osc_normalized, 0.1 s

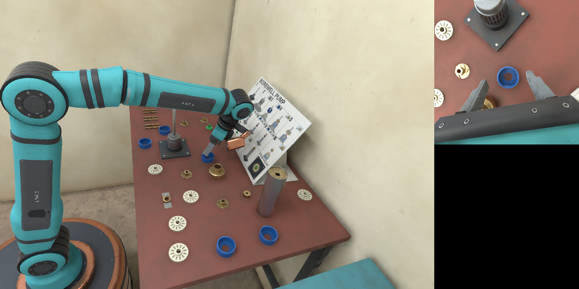R 619 280 67, -35 13 -93, 34 94 0, 75. Camera 559 -475 624, 9 81 -58, 99 -4 11

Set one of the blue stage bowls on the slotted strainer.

[0.002, -0.002, -0.040, 0.000, 0.000, 0.000, -0.36]
